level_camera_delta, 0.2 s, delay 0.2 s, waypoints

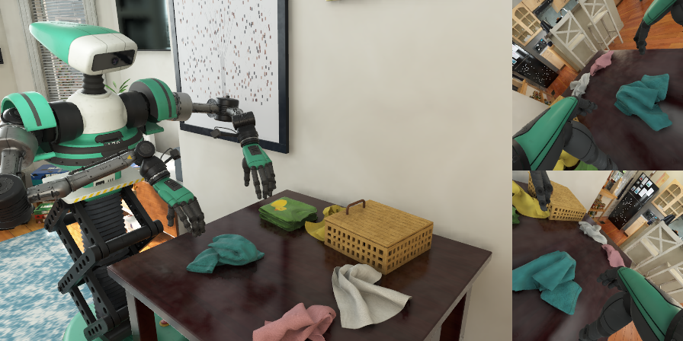R -203 476 972, 2 100 -2, 86 -3 -50, 90, tips 15 -6 124, 21 99 125, 4 100 125, -12 100 122, -28 100 105. L -20 449 1164, 0 100 0, -39 0 92, 96, tips 15 12 123, 21 -106 124, 4 -106 125, -13 -107 122, -28 -104 102. Camera 1352, -1 32 95, 100 3 0

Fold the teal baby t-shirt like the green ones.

R500504524495490486464t500519500i500481500m500480500r500480500l501486504 L500500500
